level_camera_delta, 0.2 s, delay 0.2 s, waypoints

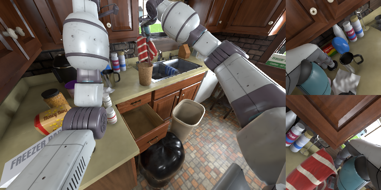R 34 130 876, 15 93 32, -42 -24 88, 0, tips 26 47 149, 29 77 152, 6 57 152. L -235 157 581, 0 100 0, 52 0 -86, 119, tips 21 13 152, 30 -130 154, 6 -130 154. Camera 1429, 0 62 78, 100 0 0

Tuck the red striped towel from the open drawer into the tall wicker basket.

R500560500500500501500t498507497i500497500m500495498 L500500501
